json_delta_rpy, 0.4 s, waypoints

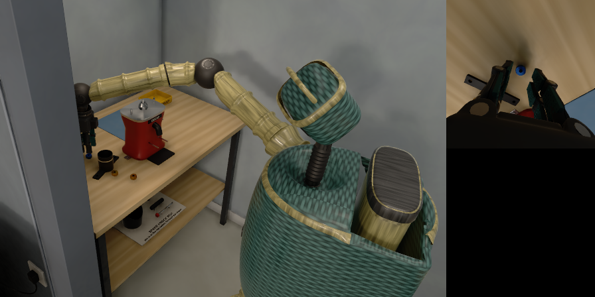R 936 -213 65, 0 0 -100, 34 -94 0, 40. Base. Camera 58 809 991, 24 -79 -57, -93 -35 10

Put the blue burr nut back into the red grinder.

{"arm": {"position": {"x": -0.9, "y": -1.5, "z": -42.3}, "rotation": {"roll": 0.4, "pitch": 0.3, "yaw": 0.8}}, "base": {"forward": 0.1, "left": 0.0, "turn_left": 0.0}}
